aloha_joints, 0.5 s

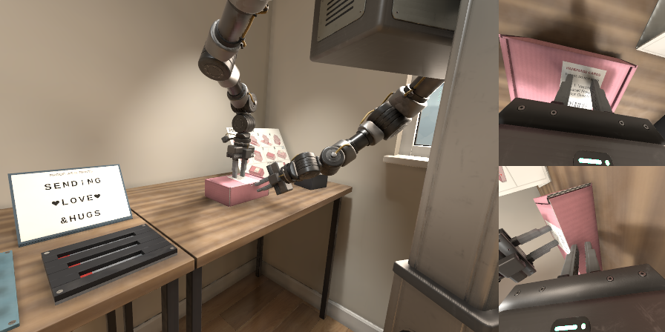R joints 45 1 -114 69 23 -37 -15, 504 136 57, 65 55 -52, -45 -27 -85, 13. L joints 72 13 -108 55 -61 -6 -16, 604 197 83, 7 4 -100, 50 -87 0, 33. Torso joints 916. Base. Camera -304 405 299, 95 -26 -19, -26 -96 5
[1.262, 0.221, -1.891, 0.951, -1.062, -0.107, -0.276, 0.30, 0.789, 0.013, -1.998, 1.206, 0.401, -0.641, -0.266, 0.12, 0.916, 0.000, 0.000, 0.000]

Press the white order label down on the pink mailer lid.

[1.248, 0.250, -1.887, 1.151, -1.077, -0.199, -0.130, 0.31, 0.791, 0.012, -1.994, 1.201, 0.393, -0.638, -0.262, 0.12, 0.916, 0.000, 0.000, 0.000]
